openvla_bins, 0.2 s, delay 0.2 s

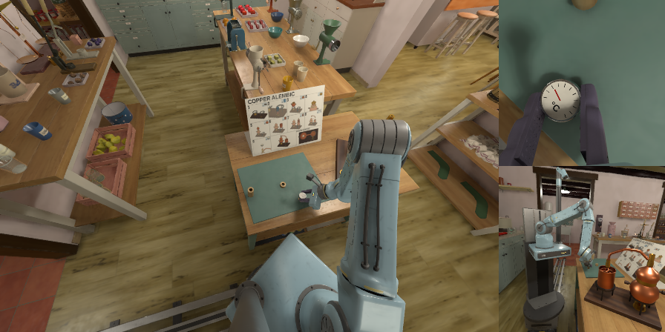R 263 131 800, -60 20 78, 38 -78 50, 32. Camera 1549, 0 -54 -84

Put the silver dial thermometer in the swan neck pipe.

128 121 118 128 127 127 81
